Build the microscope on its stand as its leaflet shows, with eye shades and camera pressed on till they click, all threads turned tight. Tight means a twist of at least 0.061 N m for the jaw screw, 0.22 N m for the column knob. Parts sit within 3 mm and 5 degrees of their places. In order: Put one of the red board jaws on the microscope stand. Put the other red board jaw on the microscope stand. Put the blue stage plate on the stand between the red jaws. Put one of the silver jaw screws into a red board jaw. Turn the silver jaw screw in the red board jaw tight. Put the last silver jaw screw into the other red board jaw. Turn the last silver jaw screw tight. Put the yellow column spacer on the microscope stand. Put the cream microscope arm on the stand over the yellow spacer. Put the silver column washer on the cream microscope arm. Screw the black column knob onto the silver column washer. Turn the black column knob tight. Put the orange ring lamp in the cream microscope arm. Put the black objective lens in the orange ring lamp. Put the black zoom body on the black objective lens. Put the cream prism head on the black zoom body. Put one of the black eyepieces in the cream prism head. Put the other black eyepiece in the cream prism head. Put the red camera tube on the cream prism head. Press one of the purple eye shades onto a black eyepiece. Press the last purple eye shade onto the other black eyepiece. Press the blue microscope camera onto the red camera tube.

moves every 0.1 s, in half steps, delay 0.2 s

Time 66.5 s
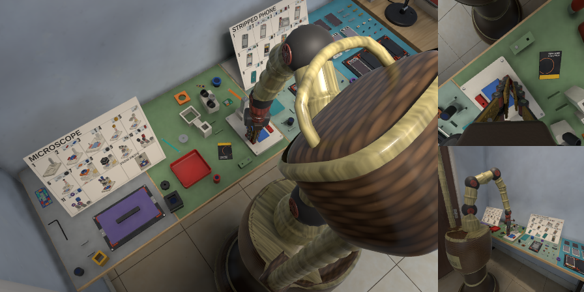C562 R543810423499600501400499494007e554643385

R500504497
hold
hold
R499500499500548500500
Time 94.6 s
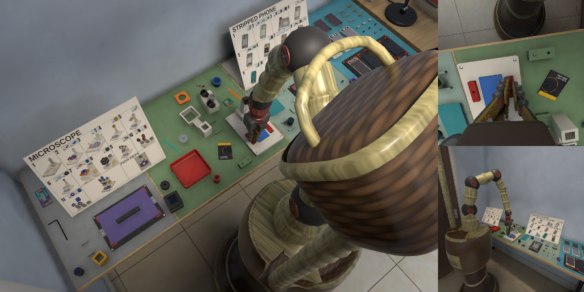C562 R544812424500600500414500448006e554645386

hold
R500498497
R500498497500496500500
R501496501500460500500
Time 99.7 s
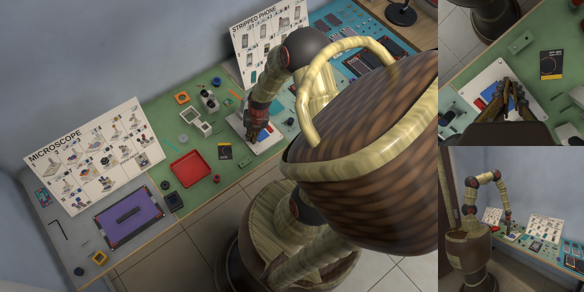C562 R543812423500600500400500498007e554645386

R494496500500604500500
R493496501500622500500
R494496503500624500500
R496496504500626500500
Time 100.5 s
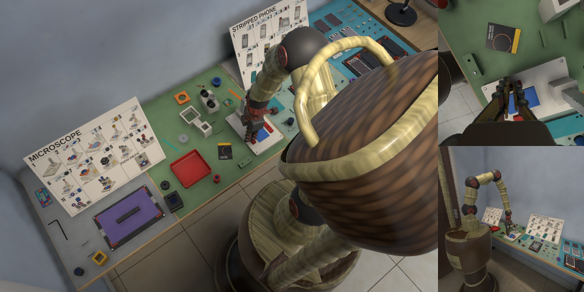C562 R541812425500600500491500600007e553645386

R504496502500626500500
R506496500500626500500
R506496500500626500500
R507496499500626500500
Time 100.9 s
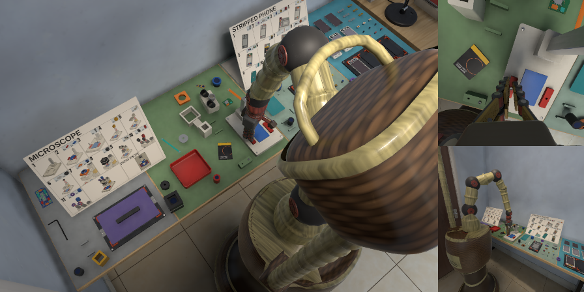C562 R541812427500600500571500570007e553646387

R507496496499624499500
R507496496499624499500
R507496493500626500500
R506496492500626500500
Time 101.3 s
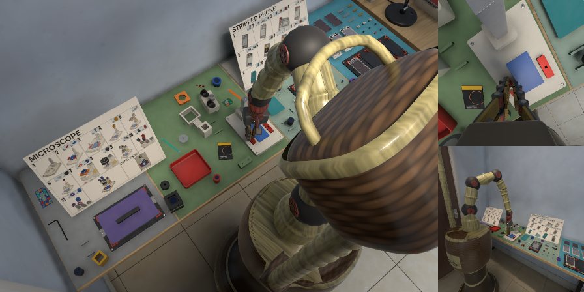C562 R543812427500600500599500490007e554646387

R504496490500624500500
R503498489499624501500
R502498490499626501500
R500498489500626500500
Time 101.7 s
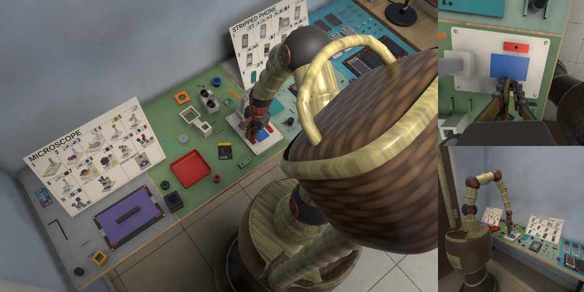C562 R544812426500600500555500416007e555645387

R497498489500626500500
R496498490500626500500
R495498491500624500500
R495498491500624500500
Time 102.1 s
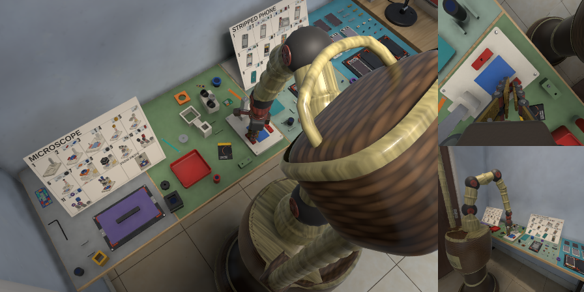C562 R545812425500600500470500405007e555645386

R493498493500608500500
R496498496499564501500
R497498497500522503500
hold
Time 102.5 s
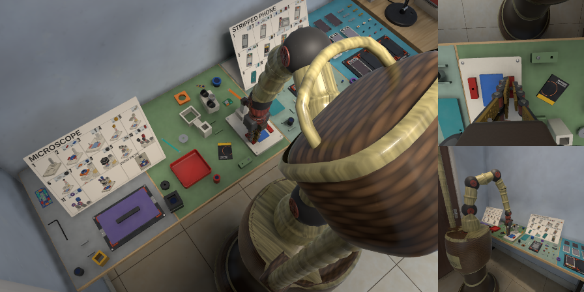C562 R544812424501600500416501445007e554645386

hold
R499498499500500500510
R499498499500498500508
hold
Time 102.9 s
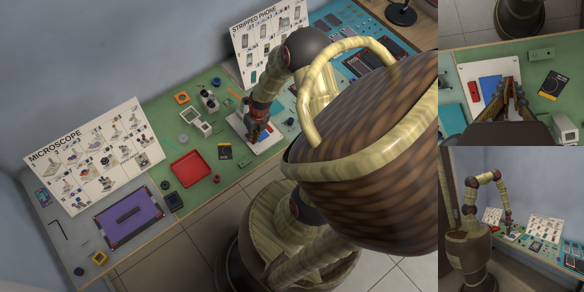C562 R544812424500600500414500449007e554645386

hold
hold
hold
R500498500501482501500
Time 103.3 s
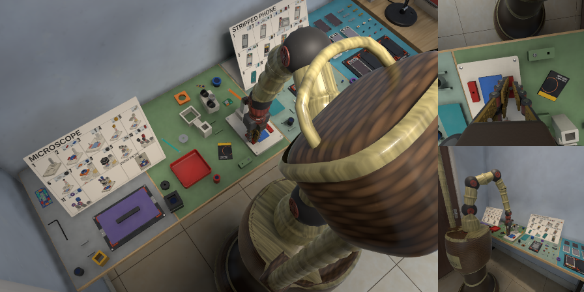C562 R544812424501600500414501448014e554645386

R501496501501440501500
R504494502501402501500
R504494502500386500500
R503496503500386500500
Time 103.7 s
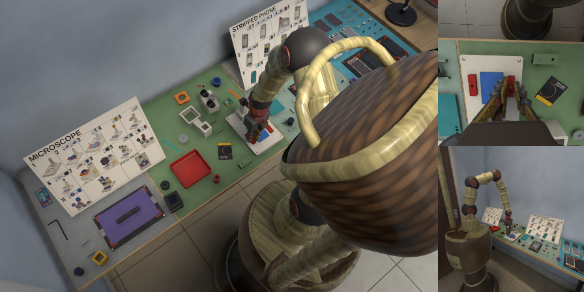C562 R544812424500600500431501428015e554645386

R501498504500386500500
R501498504500384500500
R500496503500384500500
R497496503500384500500
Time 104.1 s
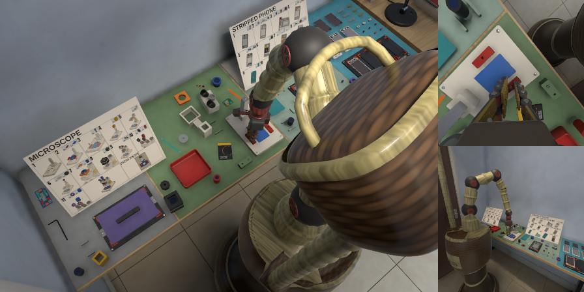C562 R544812425500600500505500400015e555645386

R497496503500384500500
R496496504500384500500
R496496501500386500500
R494498500500386500500
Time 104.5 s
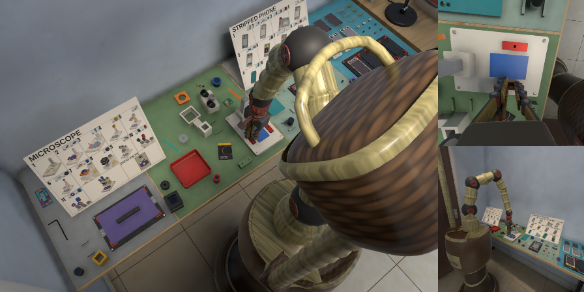C562 R544811426500600500583500444015e554645387

R493498498500384500500
R494496497500384500500
R494496497500384500500
R494496494500384500500
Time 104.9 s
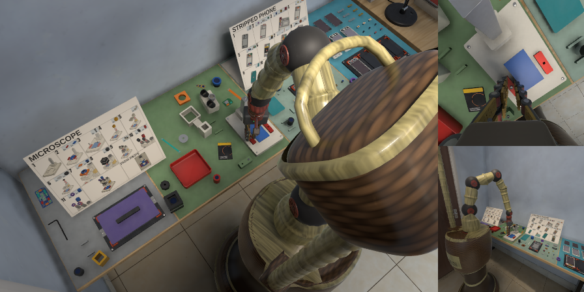C562 R542811427500600500599500512015e554645387

R494498494500386500500
R496498493500386500500
R497500491500384500500
R500498492500402500500
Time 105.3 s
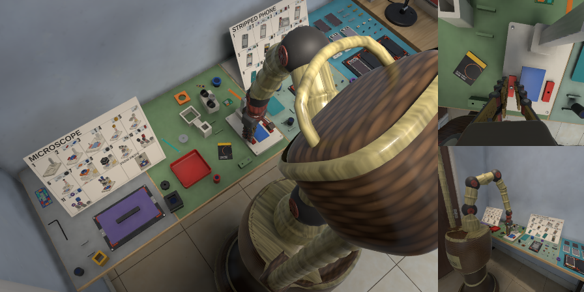C562 R541811426500600500559500581015e553645387

R500498494500444500500
hold
Re497496517
hold
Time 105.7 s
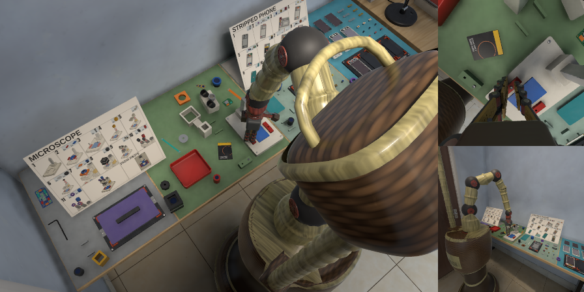C562 R541812425500600500507500600015e553645386

R500498497500500500500
hold
R500498497500500500485
hold
hold
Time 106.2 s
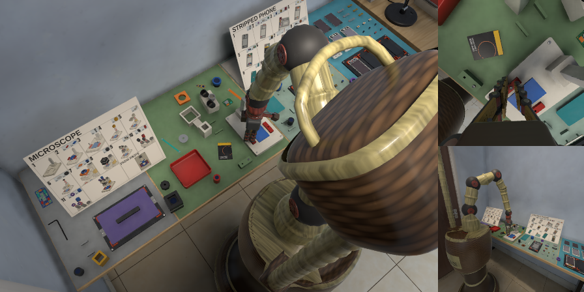C562 R541812425500600500507500600015e552645387

hold
hold
hold
hold
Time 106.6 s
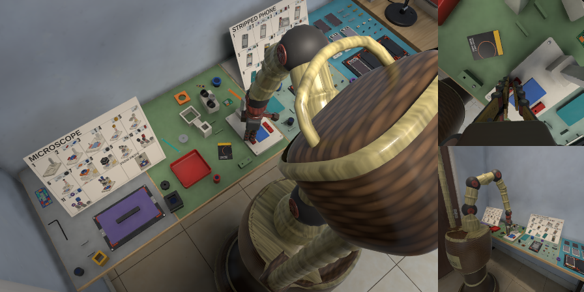C562 R541812425500600500507500600008e552645387

hold
hold
hold
R500496497501516501500
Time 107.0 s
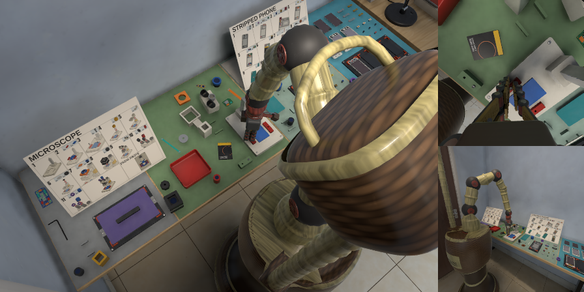C562 R541812425500600500507500600007e552645387

R501498499501560501500
R501498501500598500500
R503498503500616500500
R504498502500618500500
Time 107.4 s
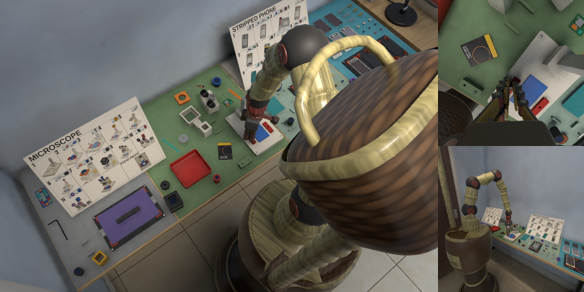C562 R541812426500600500543500590007e553645387

R506498500500618500500
R506498497500618500500
R506498497500618500500
R506498494500618500500
